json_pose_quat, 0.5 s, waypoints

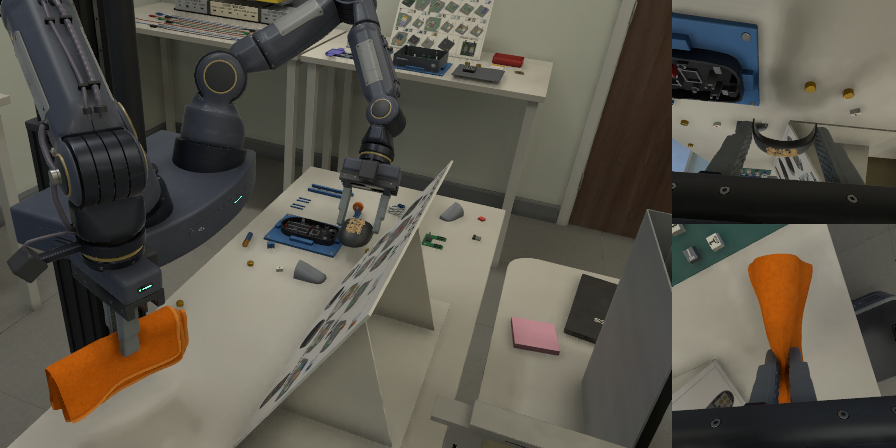R 333 -487 934, -1 0 -100, -94 34 1, 9. L 453 37 862, 4 -67 -74, 100 6 0, 60. Base. Camera 725 -910 1413, -28 83 -49, 93 36 7
{"right": {"position": [0.333, -0.487, 0.934], "rotation": [0.003, 0.577, -0.817, -0.003], "gripper": 0.009}, "left": {"position": [0.453, 0.037, 0.862], "rotation": [0.262, 0.642, 0.678, -0.244], "gripper": 0.060}, "base": [0.000, 0.000, 0.000]}

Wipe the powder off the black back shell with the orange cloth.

{"right": {"position": [0.334, -0.488, 0.934], "rotation": [0.003, 0.575, -0.818, -0.004], "gripper": 0.005}, "left": {"position": [0.412, -0.099, 0.862], "rotation": [0.241, 0.692, 0.626, -0.266], "gripper": 0.054}}
